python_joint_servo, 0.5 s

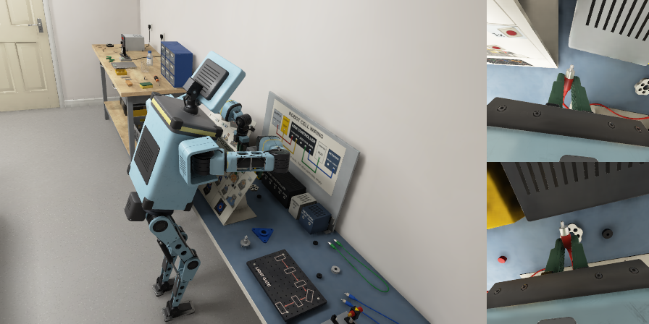R joints 112 25 -104 100 90 -77 75, 462 -82 90, 0 0 -100, 0 -100 0, 13. L joints 115 35 -106 106 -88 78 -110, 461 151 110, 0 2 -100, -1 -100 -2, 13. Torso joints 469. Base. Camera -509 -1419 1156, 46 72 -52, 87 -47 12
right.servo_j([1.948, 0.429, -1.822, 1.746, 1.579, -1.335, 1.307])
right.gripper.move(0.013)
left.servo_j([2.013, 0.606, -1.847, 1.845, -1.539, 1.364, -1.927])
left.gripper.move(0.013)
torso.move(0.469)
base.move(0.000, 0.000, 0.000)

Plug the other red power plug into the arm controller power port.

right.servo_j([1.904, 0.422, -1.840, 1.725, 1.539, -1.306, 1.304])
right.gripper.move(0.000)
left.servo_j([1.980, 0.538, -1.848, 1.796, -1.557, 1.347, -1.903])
left.gripper.move(0.000)
